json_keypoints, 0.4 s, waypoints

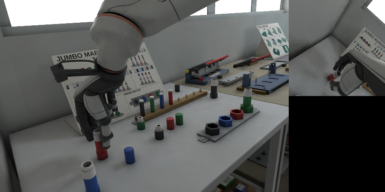R 526 493 915, 0 -1 -100, 97 26 0, 42, tips 22 35 176, 34 98 178, 9 98 178, -14 57 94, -30 55 84. Base. Camera 60 553 1167, 87 -37 -32, -42 -90 -10
{"arm": {"points": [525.7, 493.9, 1035.2, 496.5, 484.7, 915.2, 556.0, 500.7, 915.3], "thumb": [21.5, 35.1, 176.3], "index": [33.9, 98.0, 177.7], "middle": [9.1, 98.2, 178.0], "ring": [-13.9, 56.7, 93.8], "little": [-30.0, 55.4, 84.5]}, "base": [0.0, 0.0, 0.000]}

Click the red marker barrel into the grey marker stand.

{"arm": {"points": [525.7, 493.9, 1035.5, 502.1, 486.2, 915.5, 550.4, 499.2, 915.6], "thumb": [21.5, 40.1, 176.3], "index": [33.9, 91.9, 177.7], "middle": [9.1, 90.6, 178.1], "ring": [-14.0, 56.7, 93.8], "little": [-30.4, 55.3, 84.7]}, "base": [0.1, 0.1, 0.000]}
